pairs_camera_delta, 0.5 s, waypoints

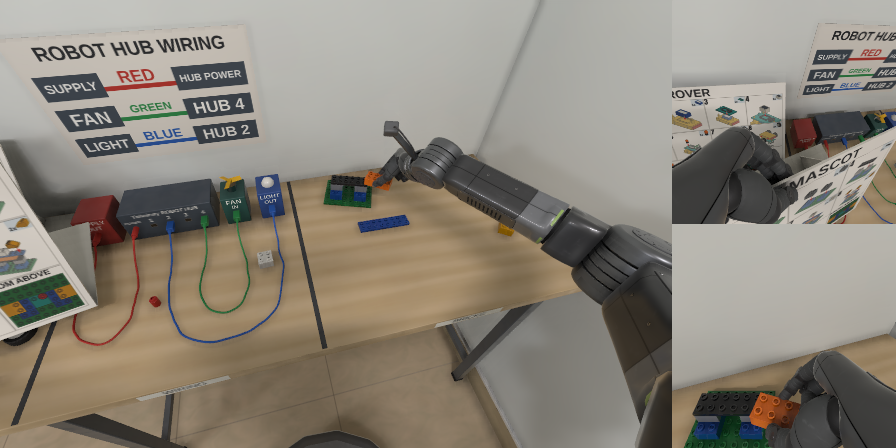R 108 -115 757, -53 38 76, 40 -68 62, 15, tips 15 26 124, 15 67 125, 7 45 63, -10 42 56, -22 41 51. L -639 -36 324, 65 53 55, 31 48 -82, 0, tips 16 -40 124, 21 -53 125, 5 -51 124, -12 -48 122, -28 -50 110. Base. Head -9 45. Camera 573, 1 -67 -74

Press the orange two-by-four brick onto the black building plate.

R: position x=-66 y=-23 z=+32 rotation rx=+0.4 ry=-11.0 rz=-12.2 grip=-15 thumb thumb_x=+1 thumb_y=+18 thumb_z=-5 index index_x=+2 index_y=-17 index_z=-5 middle middle_x=+0 middle_y=+0 middle_z=+0 ring ring_x=+0 ring_y=+0 ring_z=+0 little little_x=+0 little_y=+0 little_z=+0 | L: position x=+0 y=-1 z=-1 rotation rx=-0.1 ry=+0.0 rz=+0.0 thumb thumb_x=+2 thumb_y=-38 thumb_z=-22 index index_x=-3 index_y=+25 index_z=-14 middle middle_x=+0 middle_y=+9 middle_z=-5 ring ring_x=+1 ring_y=+6 ring_z=-3 little little_x=+0 little_y=-1 little_z=+0 | base forward=+0 left=+0 turn_left=+0.0 | head pan=+0.1 tilt=-0.1
